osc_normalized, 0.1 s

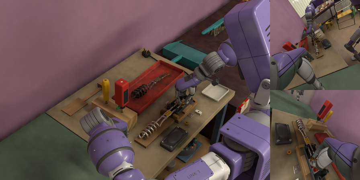R 457 -94 903, 0 0 -100, 72 69 0, 2, tips 16 35 124, 18 59 126, 7 45 63, -10 42 56. L 435 324 984, 1 0 -100, -23 97 0, 66, tips 15 8 124, 16 -102 125, 6 -43 74, -10 -40 66. Base. Camera -154 909 1926, 51 -57 -64, -74 -68 2

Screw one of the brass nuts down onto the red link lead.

[0.000, 0.000, 0.000, 0.000, 0.000, 0.000, 0.89, 0.002, -0.013, 0.000, 0.001, 0.015, 0.002, 0.000, 0.000, 0.000, 0.000, 0.000, 0.000, 0.000, 0.000, 0.000, 0.000, 0.000, 0.000, -0.37, 0.000, 0.000, 0.000, 0.000, 0.000, 0.000, 0.000, 0.000, 0.000, 0.000, 0.000, 0.000, 0.000, 0.000, 0.000]
